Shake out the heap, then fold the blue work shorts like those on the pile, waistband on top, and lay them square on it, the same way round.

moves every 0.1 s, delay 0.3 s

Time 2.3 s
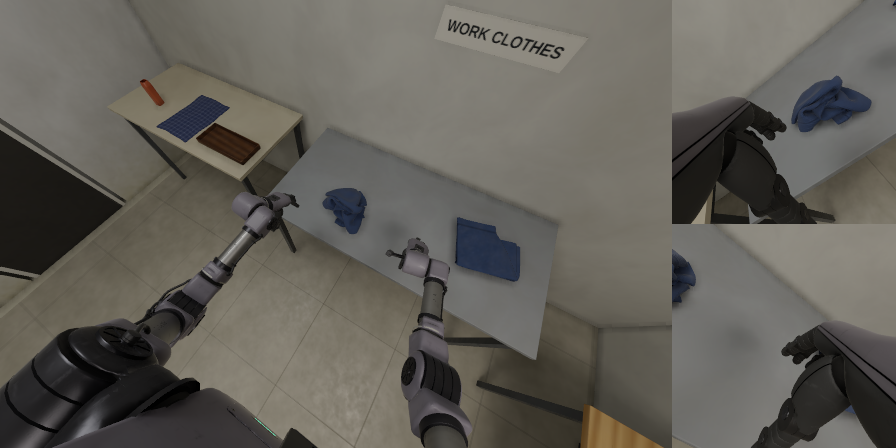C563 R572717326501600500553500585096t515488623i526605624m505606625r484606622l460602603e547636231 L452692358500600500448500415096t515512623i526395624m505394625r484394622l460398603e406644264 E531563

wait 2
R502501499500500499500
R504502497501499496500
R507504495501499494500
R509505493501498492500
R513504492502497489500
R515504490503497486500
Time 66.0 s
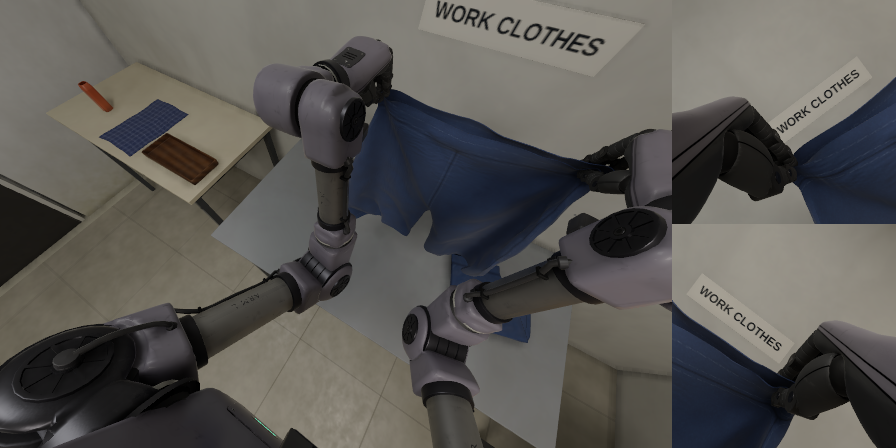C563 R596566308526577559530436570000t514539625i521551626m505550626r489547622l472548610e545616251 L522565354541577549451564441000t514461623i521450626m505451625r489453622l472451609e495615282 E531563

hold
hold
hold
hold
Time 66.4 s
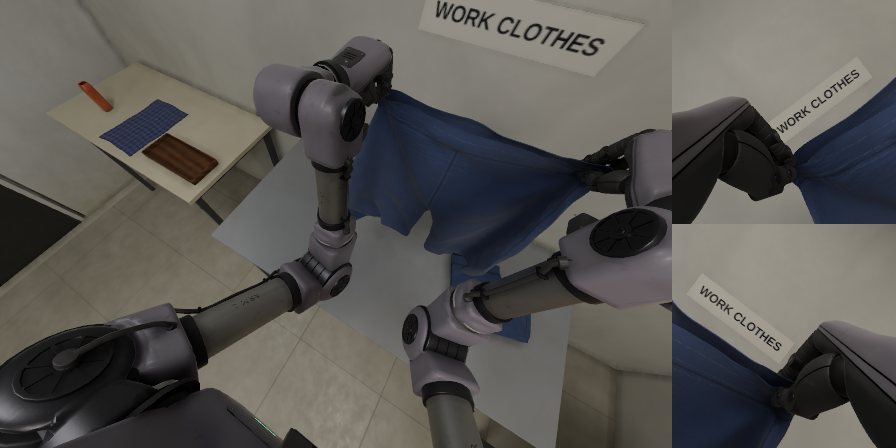C563 R596566308526577559530436570000t514539625i521551626m505550626r489547622l472548610e545616251 L522565354541577549451564441000t514461623i521450626m505451625r489453622l472451609e495615282 E531563

hold
hold
hold
hold
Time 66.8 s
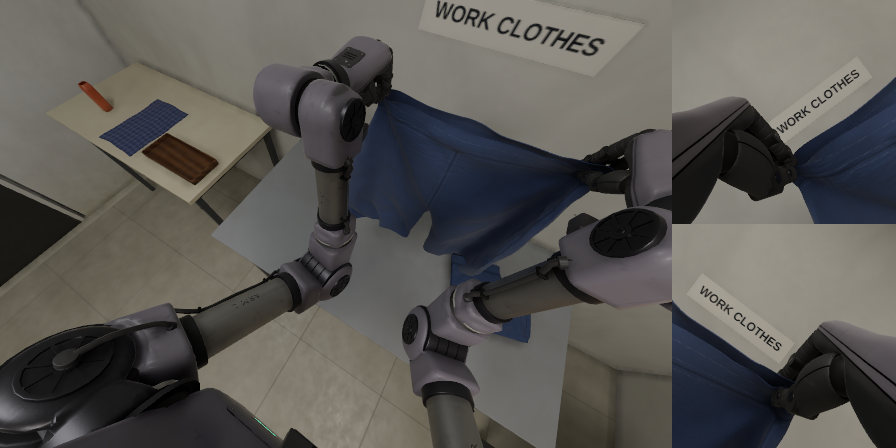C563 R596566308526577559530436570000t514539625i521551626m505550626r489547622l472548610e545616251 L522565354541577549451564441000t514461623i521450626m505451625r489453622l472451609e495615282 E531563

hold
hold
hold
hold
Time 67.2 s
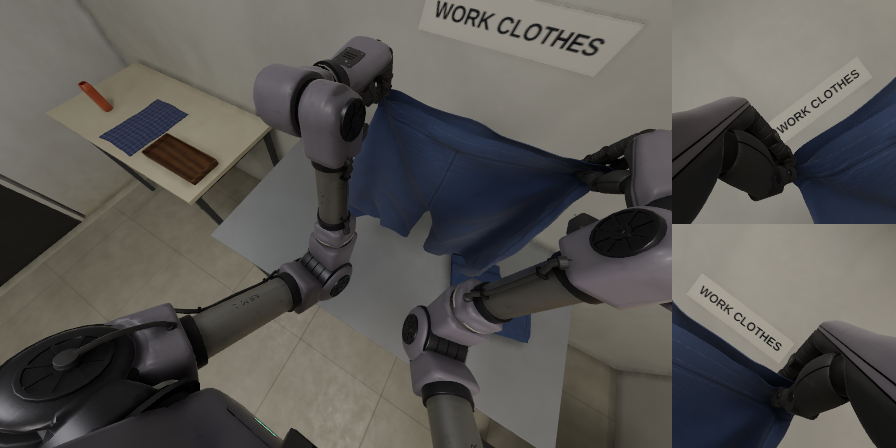C563 R596566308526577559530436570000t514539625i521551626m505550626r489547622l472548610e545616251 L522565354541577549451564441000t514461623i521450626m505451625r489453622l472451609e495615282 E531563

hold
hold
hold
hold
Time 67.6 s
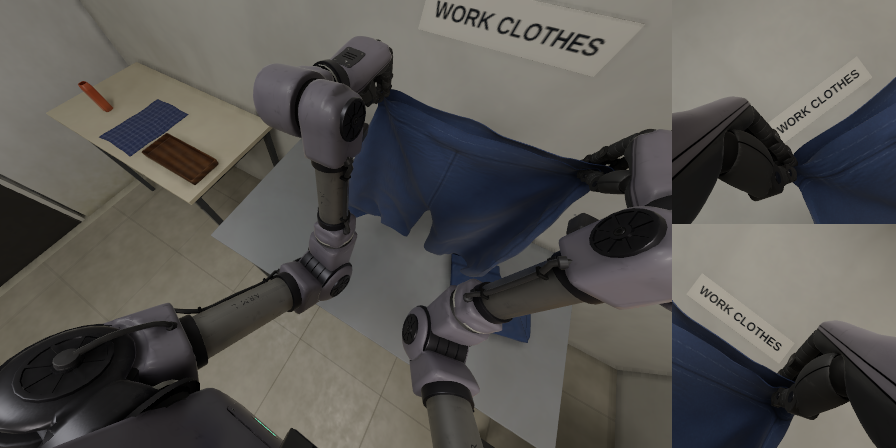C563 R596566308526577559530436570000t514539625i521551626m505550626r489547622l472548610e545616251 L522565354541577549451564441000t514461623i521450626m505451625r489453622l472451609e495615282 E531563

hold
hold
hold
hold
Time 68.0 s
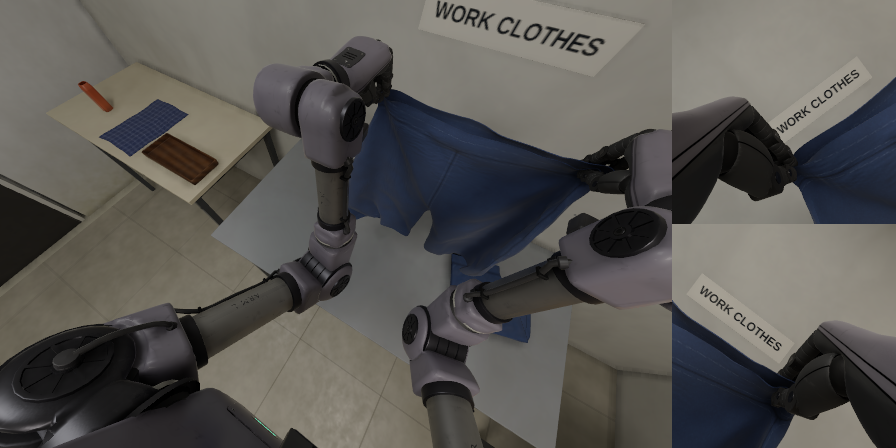C563 R596566308526577559530436570000t514539625i521551626m505550626r489547622l472548610e545616251 L522565354541577549451564441000t514461623i521450626m505451625r489453622l472451609e495615282 E531563

hold
hold
hold
hold
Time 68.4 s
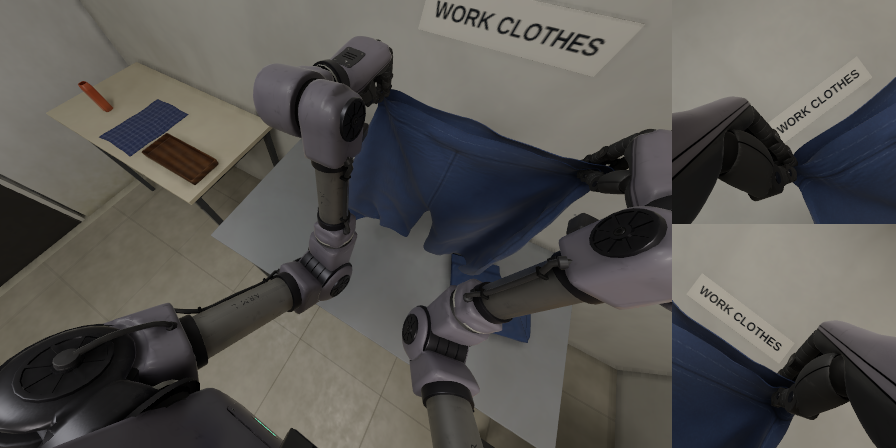C563 R596566308526577559530436570000t514539625i521551626m505550626r489547622l472548610e545616251 L522565354541577549451564441000t514461623i521450626m505451625r489453622l472451609e495615282 E531563

hold
hold
hold
hold
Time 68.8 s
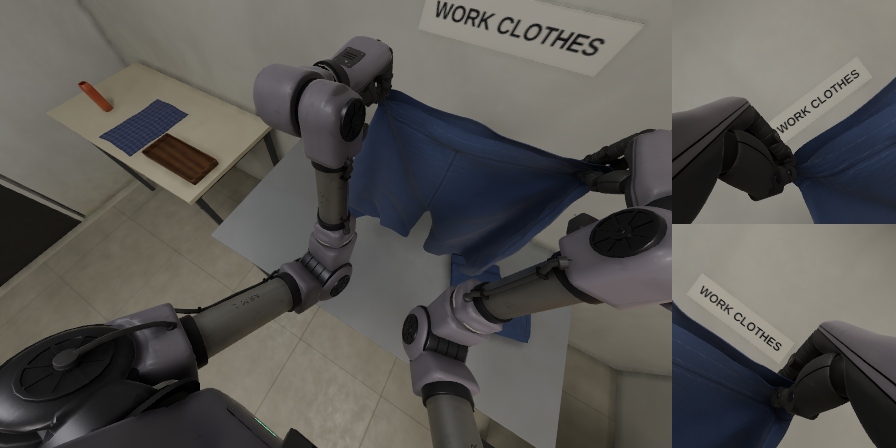C563 R596566308526577559530436570000t514539625i521551626m505550626r489547622l472548610e545616251 L522565354541577549451564441000t514461623i521450626m505451625r489453622l472451609e495615282 E531563

hold
hold
hold
hold
hold
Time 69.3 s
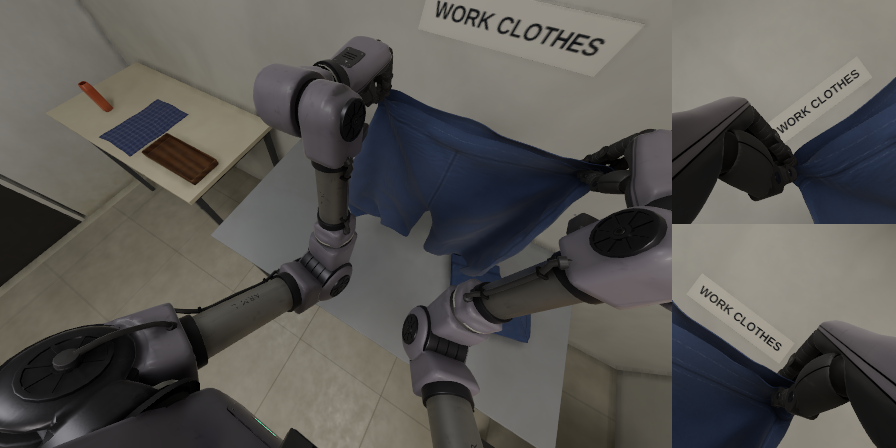C563 R596566308526577559530436570000t514539625i521551626m505550626r489547622l472548610e545616251 L522565354541577549451564441000t514461623i521450626m505451625r489453622l472451609e495615282 E531563

B499500503
B499500515
B500500534
B500500549
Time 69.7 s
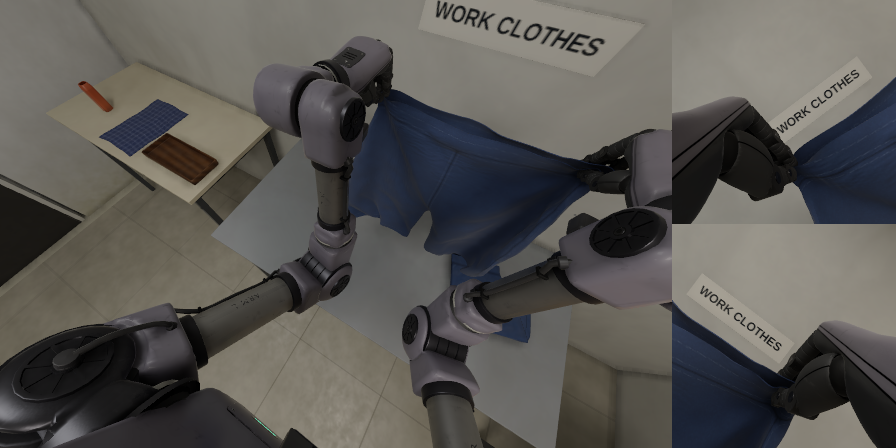C563 R596566308526577559530436570000t514539625i521551626m505550626r489547622l472548610e545616251 L522565354541577549451564441000t514461623i521450626m505451625r489453622l472451609e494615282 E531563

Lm500512494 B500500554
B500500551
B500500541
Lm500512493 B500500523
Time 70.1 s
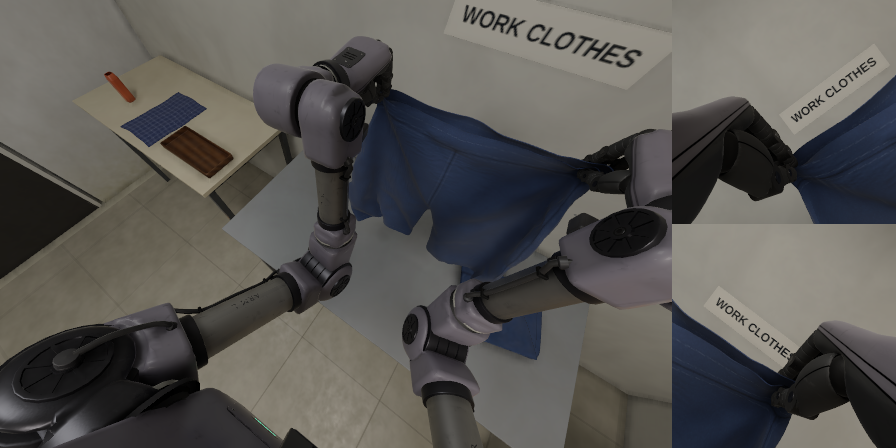C563 R596566308526577559530436570000t514539625i521551626m505550626r489547622l472548610e544616252 L522565354541577549451564441000t514461623i521450626m505452625r489453622l472451609e493615282 E531563

hold
hold
hold
hold
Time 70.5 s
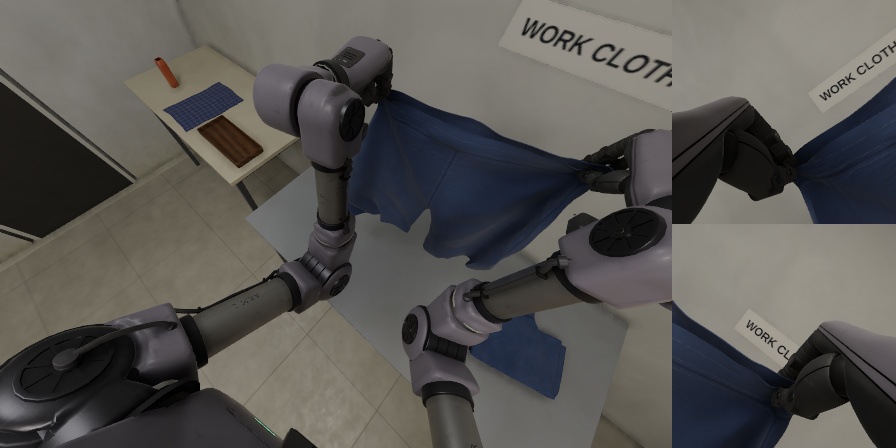C563 R596566308526577559531436570000t514539625i521551626m505550626r489547622l472548610e545616251 L522565354541577549451564441000t514461623i521450626m505453626r489453622l472451609e495615282 E531563

R500500500
hold
R501500500 L502500501
R503501501 L507501506500502500500
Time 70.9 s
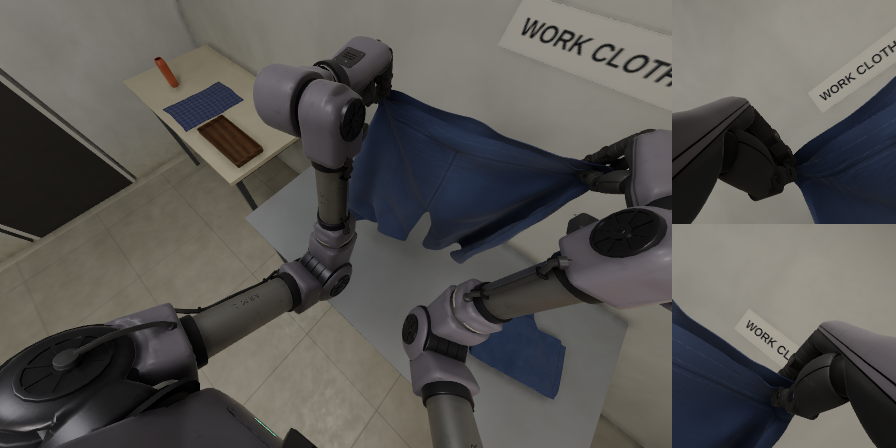C563 R596566308526577559530436570000t514539625i521551626m505550626r489547622l472548610e545616251 L522566354541577549451564441000t514461623i521450626m505453626r489453622l472451609e495615282 E531563

R506503503501499500500 L512503512501504500500
R509504504 L517504517501505499500
R510505504501499500500 L520505520501506499500
R510504504501499499500 L521505521501507499500
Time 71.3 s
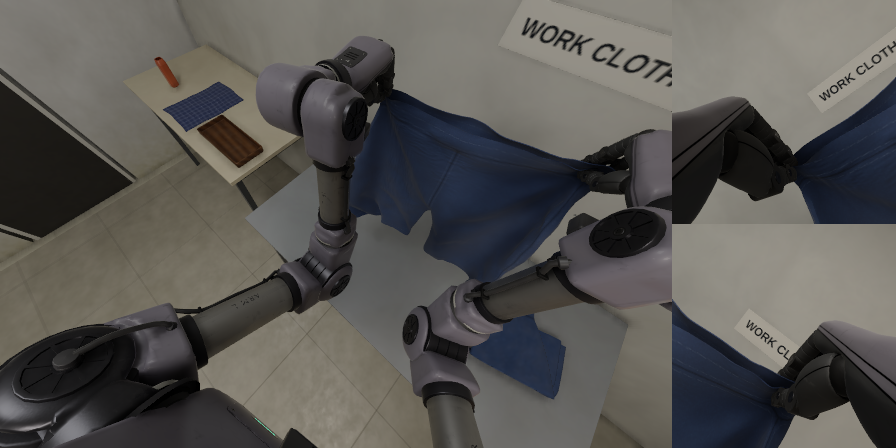C563 R597566309526577559530436570000t514539625i521551626m505550626r489547622l472548610e547617250 L524566355542577548450564442000t514461623i521450626m505453626r489453622l472452609e493615283 E531563

R510505504501499499500 L522505522501507499500
R511505504502499499500 L522505521501506498500
R510505504 L520504519501506498500
R508504503501499500500 L517504516501505499500
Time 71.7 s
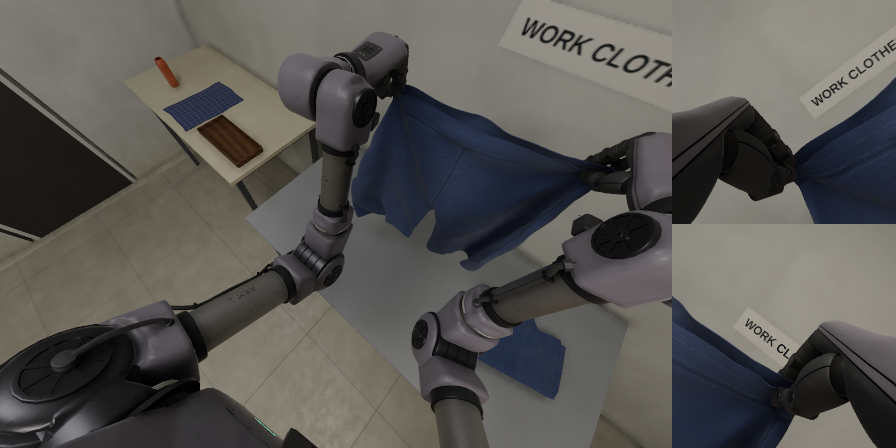C563 R601568310525576560529435570000t514539625i521551626m505550626r489547622l472548610e552619247 L533568364547576545445565447000t514461623i521450626m505453626r489453622l472452609e489614289 E531563

R506502503 L513502513501504499500
R504500501 L506501506501502499500
L501500503
hold
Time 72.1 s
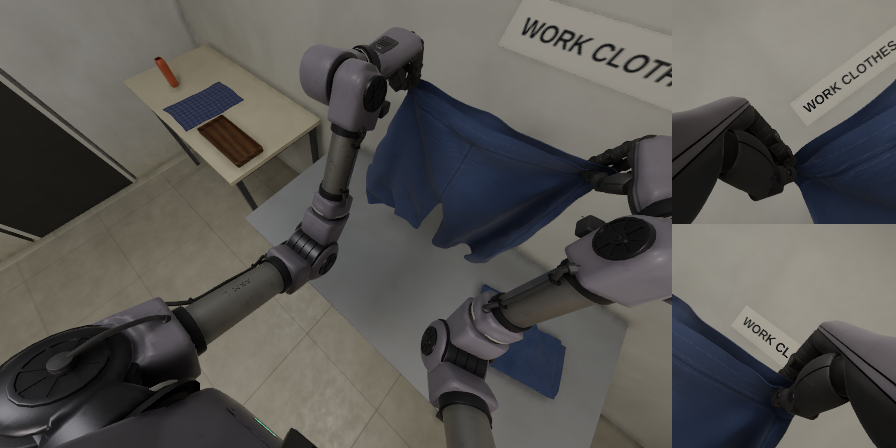C563 R605570312525575562528433569000t514539625i521551626m505550626r489547622l472548610e556621244 L542570371551575542442566453000t514461623i521450626m505453625r489453622l472452609e487612293 E531563

hold
hold
R500471500 L500471500
R500446500 L500446500
